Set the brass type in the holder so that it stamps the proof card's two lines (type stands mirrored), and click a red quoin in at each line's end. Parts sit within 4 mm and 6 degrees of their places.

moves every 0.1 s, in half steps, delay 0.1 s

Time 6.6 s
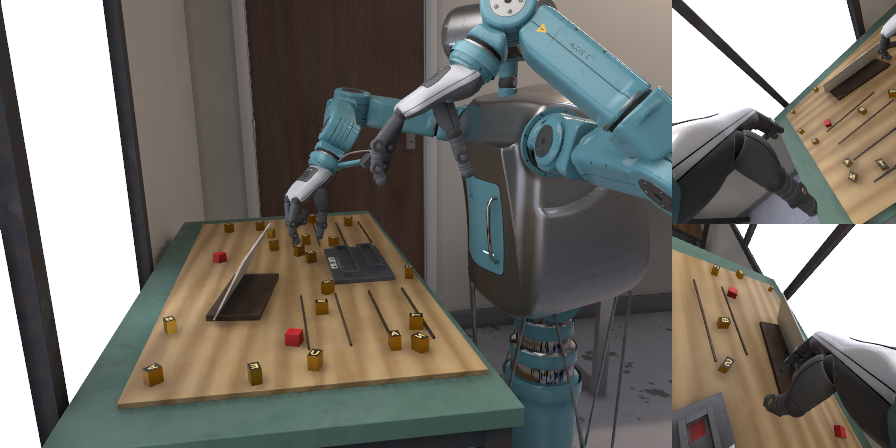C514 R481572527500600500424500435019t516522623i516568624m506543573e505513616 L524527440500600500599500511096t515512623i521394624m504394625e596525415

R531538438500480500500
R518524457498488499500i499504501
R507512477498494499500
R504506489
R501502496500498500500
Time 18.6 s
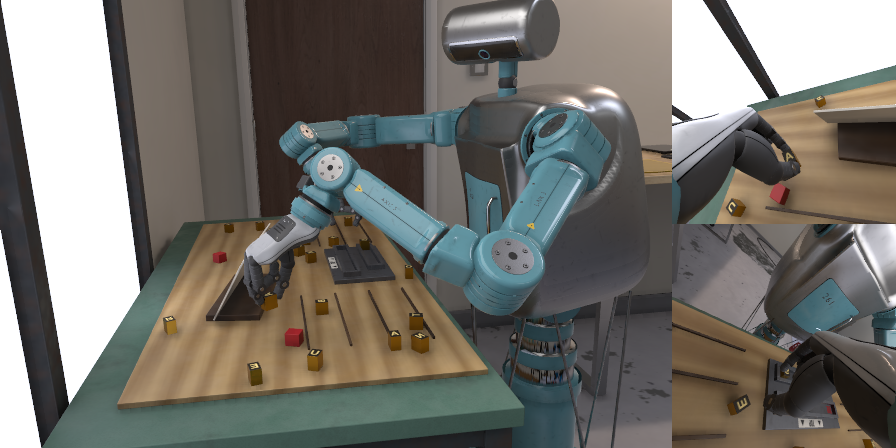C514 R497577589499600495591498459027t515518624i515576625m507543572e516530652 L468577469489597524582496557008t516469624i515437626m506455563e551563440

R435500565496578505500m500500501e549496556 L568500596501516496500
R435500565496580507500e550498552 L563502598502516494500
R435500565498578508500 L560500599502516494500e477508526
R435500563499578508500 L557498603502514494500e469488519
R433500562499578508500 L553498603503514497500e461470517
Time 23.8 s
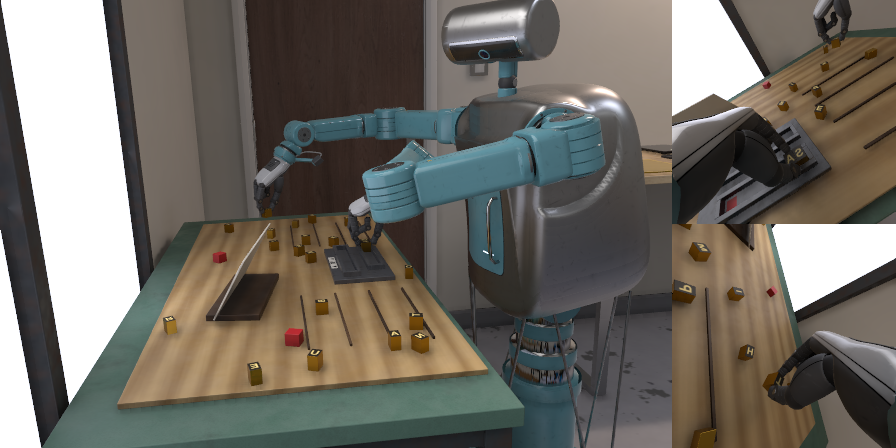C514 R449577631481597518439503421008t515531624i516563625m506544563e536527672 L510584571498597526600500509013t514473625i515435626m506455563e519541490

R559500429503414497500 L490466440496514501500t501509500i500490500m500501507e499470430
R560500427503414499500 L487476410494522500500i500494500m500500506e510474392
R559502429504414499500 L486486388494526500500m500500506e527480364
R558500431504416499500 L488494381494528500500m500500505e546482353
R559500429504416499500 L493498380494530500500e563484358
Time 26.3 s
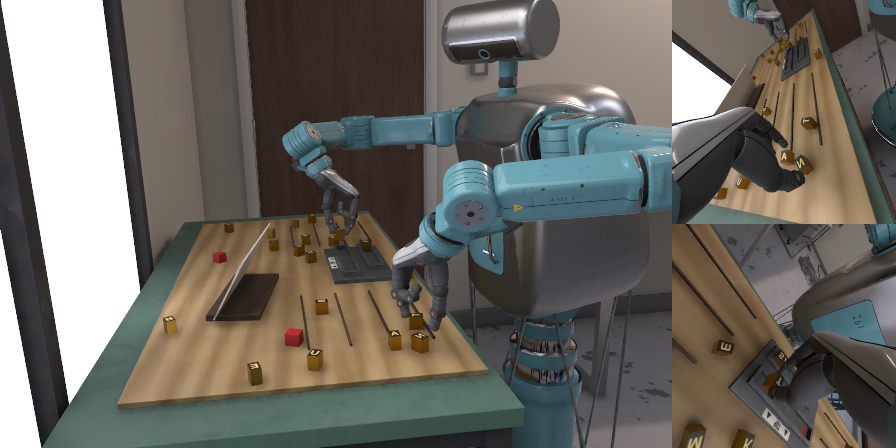C514 R496579574489596473598515511008t515531624i516563625m506545563e510530642 L523581449500600500559500419027t515483625i515424626m506456574e605526416

hold
hold
hold
R500508500 L497512501t500494500i500506500
R500516500503500499500 L497524501500498500500
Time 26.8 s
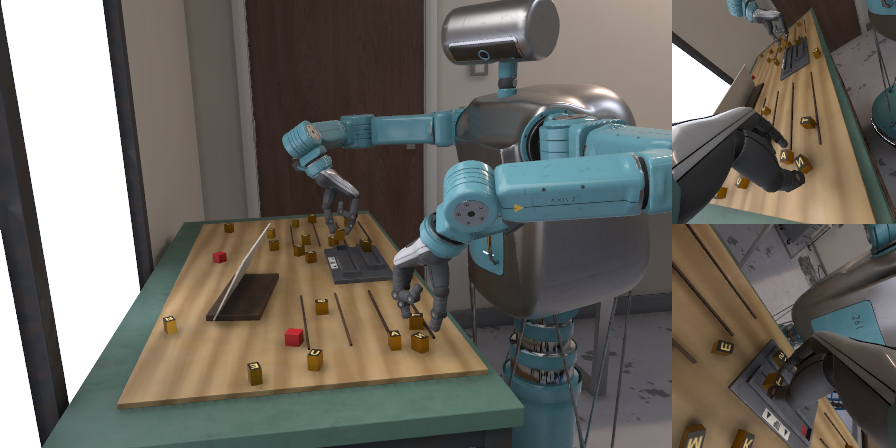C514 R496579574489596473598515511008t516531624i516563625m506545563e510529642 L523581449500600500559500419027t515482625i515425626m506456574e605526416

R500518500 L499530502t500494500i500506500
R500514500 L499528502t500495500i500507500
R502510501 L500522500t500495500i500506500
R504508501 L500514500t500495500i500507500
R506506500 L500508500t499495500i500507500
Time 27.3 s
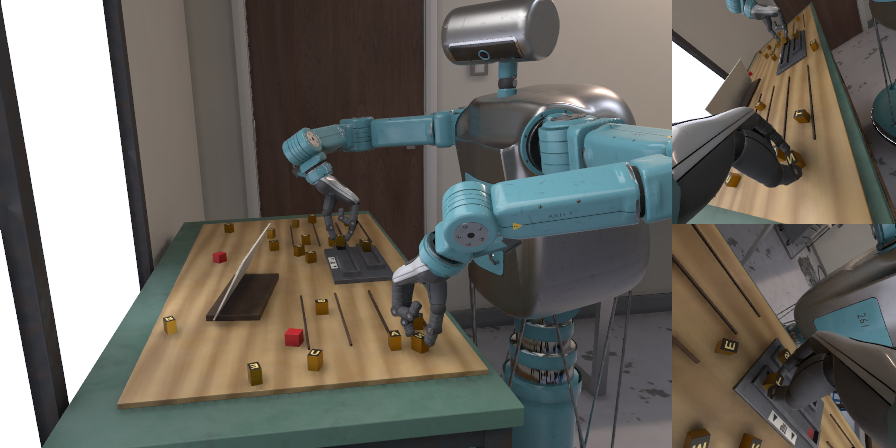C514 R496583574489596474598514511008t516531624i516563625m506545563e510531641 L523588449500600500560500420013t516474625i515435626m506456574e604527416

R506506500 Lt500495500i501507500
R501506503501500492500 L500500500t500497499i501504499
R495506503501500484500 Lt500493498i501508497m500500498
R491508501502500482500 Lt501488496i502512495m500500497
R493508502501500484500 Lt502487496m500500497
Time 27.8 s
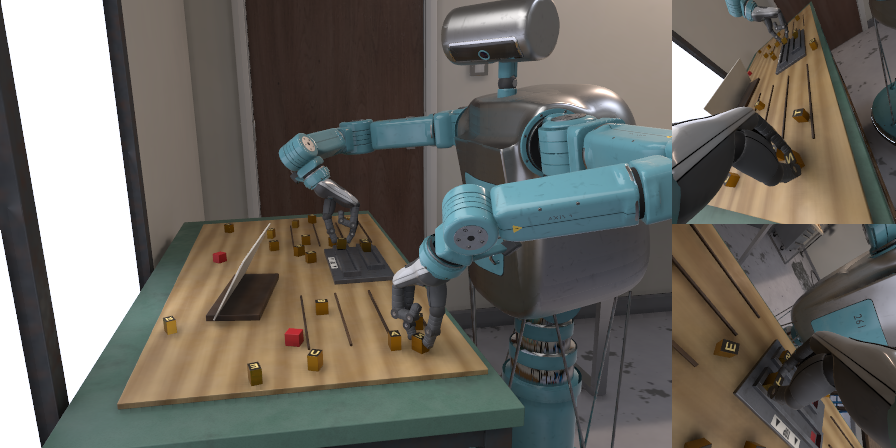C514 R496585574498597474599505511008t516531624i516563625m506545563e510533639 L523589449500600500560500420009t515472625i516439626m506456572e604527416

R495506503502500488500 L500492500m500500497
R497506503502500492500 L500484500t501488497m500500497
L500474500m500500497
L500470500
L500478500m500500497
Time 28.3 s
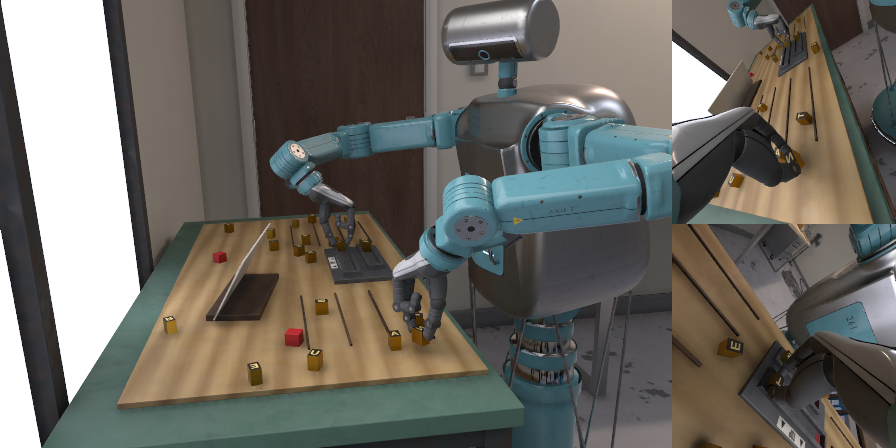C514 R496586575504597476599498511008t516531624i516563625m506545563e509534637 L523584449500600500560500420009t516471624i516439625m506456568e604526416

hold
hold
Lm500500497
Rt502509498i501492498 L499498504
Rt500503499i500497499 L491486514502498494500
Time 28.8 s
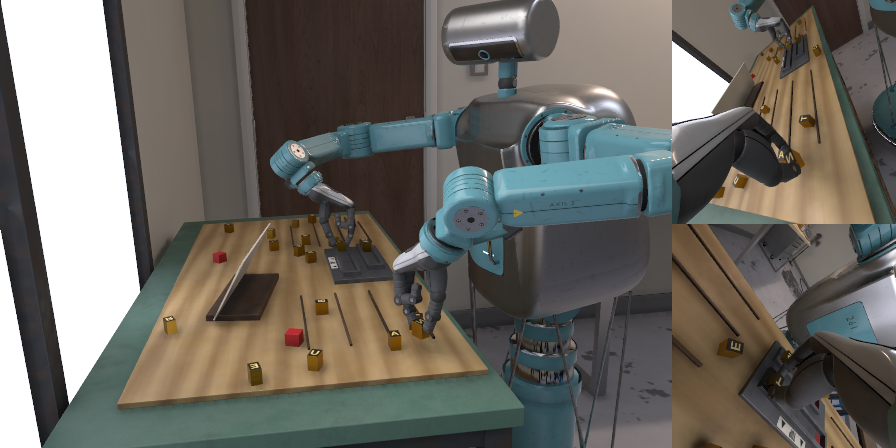C514 R496586575504597476599498511008t516531624i516563625m506545563e509534637 L523583449500600500560500420009t516471624i516439625m507456564e605526416

Rt500499500i500501500 L484474530502496488500
Rt500499500i500501500 L472474554502494480500
R499494502t500498500i500502500 L463478576503492472500
R499482504500502500500t500498500i500502500 L454486596498488466500
R496470511500506500500t500494500i500505500m500500502 L451494610495484463500e361498520
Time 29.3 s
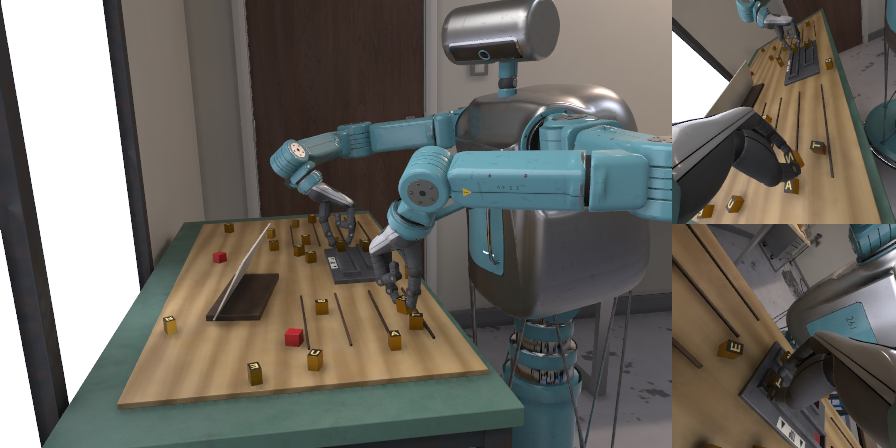C514 R496585575504597476599498511012t515529624i515565626m506545563e509534637 L517578462517598502563491423009t515471624i516439625m507456563e591527415

R493466534502512501500t500490500i500510500m500499506 L455500618490480465500
R487466559504522499500m500500506e522476549 L461500620485476470500
R481474584506532500500m500500506e533478566 L469502622480474477500
R477486604509540499500m500500506e542486572 L472500624478472482500
R476496614511542499500t500499500e545492569 L478500625477468488500
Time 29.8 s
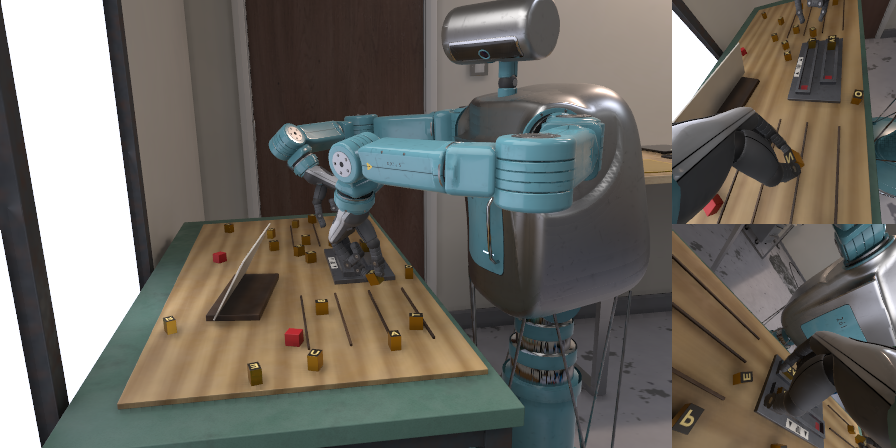C514 R491577593499598480599499487026t515519624i515576626m506544571e516529651 L507577497546589495572460442009t515471624i516439625m507456563e549525429

R475500616511544499500e547494564 L483500625477466494500
R475500616509544497500e545494555 L488500627476466503500
R475500616509544497500e542496545 L495498627479464508500t502488497m500499499
R473500615510544495500e535496535 L503498627481462515500
R474500613510544495500e525496525 L509498627483462520500
